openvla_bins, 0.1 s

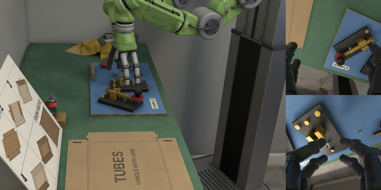R -57 -115 1665, 21 92 32, 37 -38 85, 24, tips 18 -20 147, 18 20 147, -18 20 146, -18 -20 146. L -67 -71 1395, -5 90 43, -45 -41 80, 126, tips 18 74 147, 18 -74 147, -18 -74 147, -18 74 147. Base. Camera 705, 5 -90 -43

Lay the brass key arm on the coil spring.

115 123 138 130 149 142 50 128 128 128 128 128 128 128 128 128 128 128 128 128 128 128 128 128 128 255 128 128 128 128 128 128 128 128 128 128 128 128 128 128 128
